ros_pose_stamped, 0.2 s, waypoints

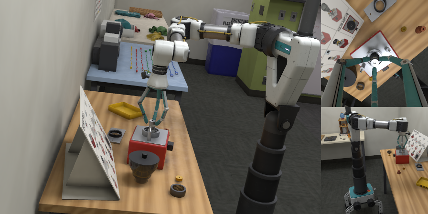R 521 -74 172, -1 0 -100, -100 -7 1, 34, tips 0 -23 199, 20 12 199, -20 12 199. Base. Camera 923 1397 772, -26 -91 -33, -96 23 14
pose: {position: {x: 0.5208, y: -0.0742, z: 0.1717}, orientation: {x: 0.730, y: -0.683, z: -0.001, w: 0.002}}
gripper: {position: 0.0336}
thumb: {thumb_x: 0.0000, thumb_y: -0.0232, thumb_z: 0.1992}
index: {index_x: 0.0200, index_y: 0.0119, index_z: 0.1994}
middle: {middle_x: -0.0201, middle_y: 0.0115, middle_z: 0.1992}
base: {forward: 0.0000, left: 0.0000, turn_left: 0.000}

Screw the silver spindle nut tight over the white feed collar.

pose: {position: {x: 0.5208, y: -0.0750, z: 0.1714}, orientation: {x: 0.920, y: -0.392, z: -0.001, w: 0.002}}
gripper: {position: 0.0334}
thumb: {thumb_x: 0.0000, thumb_y: -0.0228, thumb_z: 0.1992}
index: {index_x: 0.0200, index_y: 0.0121, index_z: 0.1993}
middle: {middle_x: -0.0202, middle_y: 0.0115, middle_z: 0.1992}
base: {forward: 0.0000, left: -0.0001, turn_left: 0.000}
